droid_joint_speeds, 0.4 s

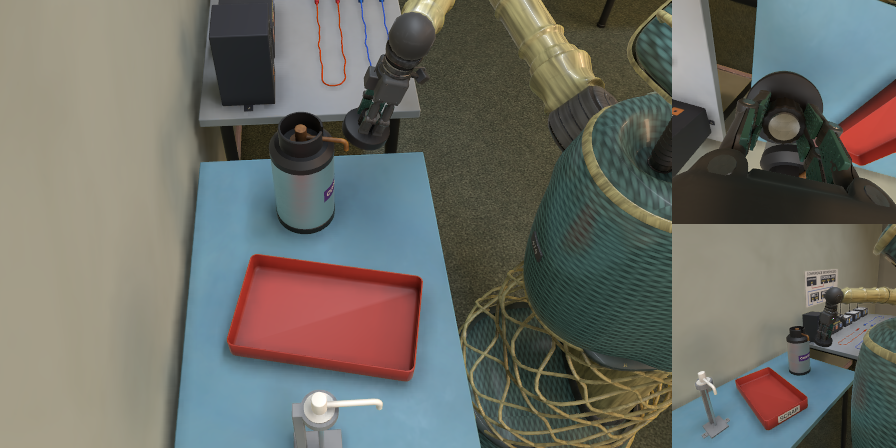R joints 129 71 76 138 99 93 -114, 514 -294 246, 29 -6 -96, 1 100 -6, 45. Torso joints 452. Camera 631 687 1198, -2 -59 -81, -100 4 0

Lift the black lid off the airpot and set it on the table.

[-0.25, 0.01, -0.21, 0.00, -0.08, -0.15, 0.61, 0.68, 0.001]
